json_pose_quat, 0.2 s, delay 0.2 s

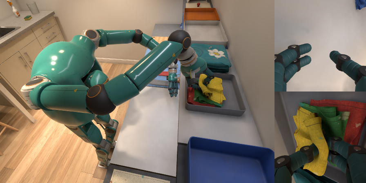R 658 -60 433, 50 14 -85, -86 0 -51, 0, tips 0 -7 142, 12 6 144, -12 6 144. L 555 195 89, 13 -67 -74, -36 -72 59, 31, tips 0 25 145, 12 -23 147, -12 -23 146. Base. Camera 526 -557 877, -20 67 -71, 97 22 -7
{"right": {"position": [0.658, -0.060, 0.433], "rotation": [0.234, -0.694, 0.668, -0.137], "gripper": 0.000, "thumb": [0.000, -0.007, 0.142], "index": [0.012, 0.006, 0.144], "middle": [-0.012, 0.006, 0.144]}, "left": {"position": [0.555, 0.195, 0.089], "rotation": [0.342, 0.919, -0.151, 0.124], "gripper": 0.031, "thumb": [0.000, 0.025, 0.145], "index": [0.012, -0.023, 0.147], "middle": [-0.012, -0.023, 0.146]}, "base": [0.000, 0.000, 0.000]}

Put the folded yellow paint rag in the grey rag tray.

{"right": {"position": [0.658, -0.059, 0.433], "gripper": 0.043, "thumb": [0.000, -0.031, 0.145], "index": [0.012, 0.031, 0.146], "middle": [-0.012, 0.030, 0.146]}, "left": {"index": [0.012, -0.024, 0.147], "middle": [-0.012, -0.024, 0.146]}}
